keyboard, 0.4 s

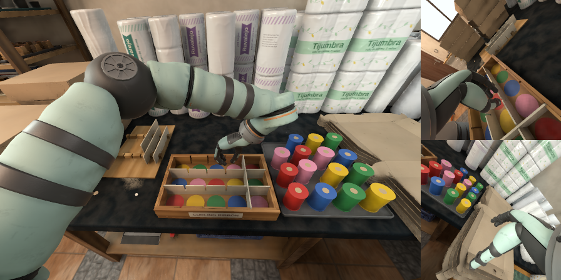R 481 242 42, -1 100 -1, 24 1 97, 81, tips 13 -10 103, 18 89 104, 3 90 105. L 35 356 317, 0 100 0, 100 0 -5, 11, tips 13 -28 104, 21 -52 105, 4 -51 105. Base. Head 14 29. Camera 449, -4 65 76, 100 5 0

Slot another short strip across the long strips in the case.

R> a1 w1 L> a79 r1 w56 index -1 0 0
